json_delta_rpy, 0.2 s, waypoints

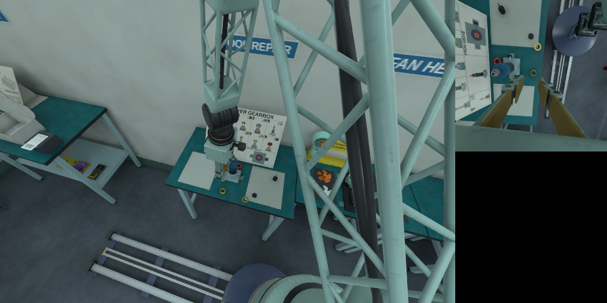R 436 371 183, 1 0 -100, -100 6 -1, 42. Camera 51 232 864, 58 18 -79, 29 -96 0

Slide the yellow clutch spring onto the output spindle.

{"arm": {"position": {"x": -9.4, "y": 1.7, "z": -34.3}, "rotation": {"roll": -0.1, "pitch": 0.6, "yaw": 3.4}}}
